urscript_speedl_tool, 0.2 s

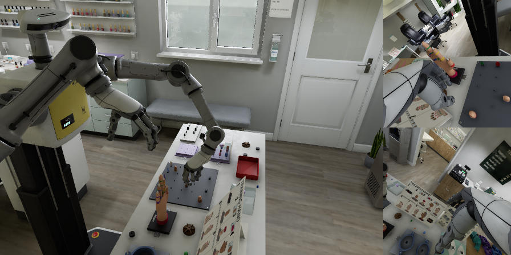R -155 378 608, 0 100 0, 97 0 -24, 104, tips 9 -10 133, 25 112 135, 7 113 135, -11 113 131. L 15 797 931, 0 100 -1, 80 0 60, 26, tips 15 -29 134, 25 -71 135, 7 -72 135, -11 -43 71. Base. Camera 951, 1 49 87, 100 -1 0

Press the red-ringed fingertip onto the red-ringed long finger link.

speedl(in_tool([-0.002, 0.000, 0.000, 0.00, 0.00, 0.00]), a=5) # right
rq_move(0) # right
set_thumb([0.000, 0.000, 0.000]) # right
set_index([0.000, 0.000, 0.000]) # right
set_middle([0.000, 0.000, 0.000]) # right
set_ring([0.000, 0.000, 0.000]) # right
speedl(in_tool([-0.006, 0.092, 0.075, 0.01, -0.02, 1.34]), a=5) # left
rq_move(190) # left
set_thumb([0.000, 0.000, 0.000]) # left
set_index([0.000, 0.000, 0.000]) # left
set_middle([0.000, 0.000, 0.000]) # left
set_ring([0.000, 0.000, 0.000]) # left
set_base([0.000, 0.000, 0.00])
